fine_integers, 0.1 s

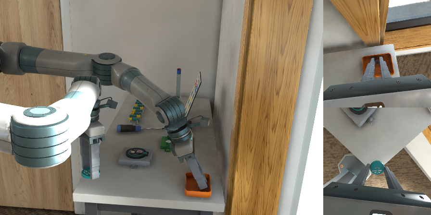R 481 -92 69, 0 0 -100, 54 -84 0, 55. L 827 -76 22, 42 -4 -91, -9 -100 0, 19. Base. Camera 671 -1035 623, 2 94 -35, 100 -1 3
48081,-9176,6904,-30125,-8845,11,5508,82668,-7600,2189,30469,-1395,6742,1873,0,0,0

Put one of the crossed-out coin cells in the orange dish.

48090,-9192,6897,-30130,-8847,13,4501,82646,-7586,2156,30463,-1392,6744,3373,2,2,2
